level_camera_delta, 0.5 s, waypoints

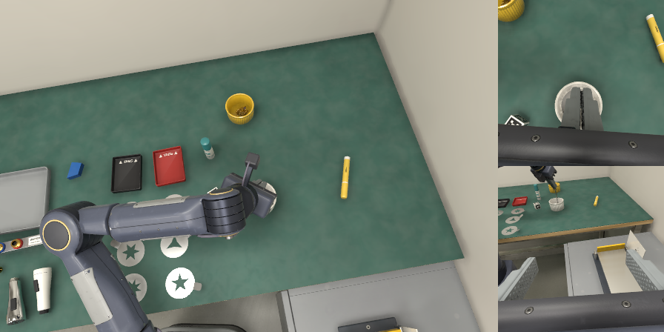R 143 635 -390, -3 36 93, 100 -4 4, 110. L -14 750 252, 27 83 49, 88 0 -48, 2. Camera 880, -5 93 37, 100 5 0

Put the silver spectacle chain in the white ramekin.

R499500500500500500500 L499579500500497500498
